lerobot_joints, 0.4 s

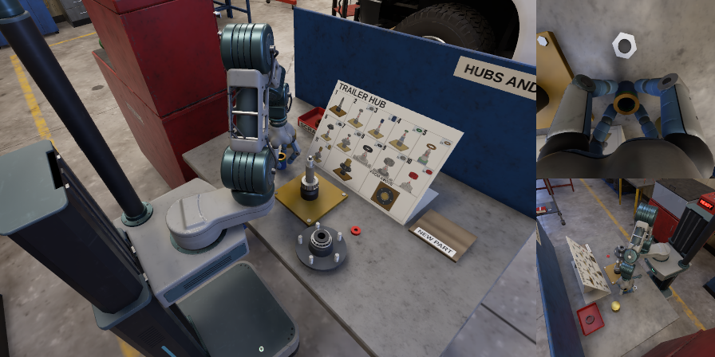R joints 17 -57 14 130 0 36 3, 446 142 38, 0 0 -100, 80 60 0, 44, tips 0 -30 157, 33 0 157, 0 32 157, -32 0 157. Torso joints 554. Base. Camera -17 -520 742, 37 61 -70, 81 -58 -8
{"j1.pos": 17.1, "j2.pos": -57.3, "j3.pos": 14.4, "j4.pos": 129.8, "j5.pos": 0.2, "j6.pos": 35.7, "j7.pos": 3.2, "grip.pos": 27, "thumb_x.pos": 0.0, "thumb_y.pos": -30.3, "thumb_z.pos": 157.4, "index_x.pos": 32.8, "index_y.pos": 0.0, "index_z.pos": 157.0, "middle_x.pos": 0.0, "middle_y.pos": 32.5, "middle_z.pos": 157.0, "ring_x.pos": -32.3, "ring_y.pos": 0.0, "ring_z.pos": 157.0, "t1.pos": 554.3, "forward.pos": 0.0, "left.pos": 0.0, "turn_left.pos": 0.0}

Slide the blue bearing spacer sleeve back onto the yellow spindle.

{"j1.pos": 17.2, "j2.pos": -57.3, "j3.pos": 14.3, "j4.pos": 129.8, "j5.pos": 0.2, "j6.pos": 35.7, "j7.pos": 3.2, "grip.pos": 12, "thumb_x.pos": 0.0, "thumb_y.pos": -11.0, "thumb_z.pos": 151.3, "index_x.pos": 7.4, "index_y.pos": 0.0, "index_z.pos": 147.9, "middle_x.pos": 0.0, "middle_y.pos": 7.4, "middle_z.pos": 147.7, "ring_x.pos": -7.6, "ring_y.pos": 0.0, "ring_z.pos": 147.8, "t1.pos": 554.3, "forward.pos": 0.0, "left.pos": 0.0, "turn_left.pos": 0.0}
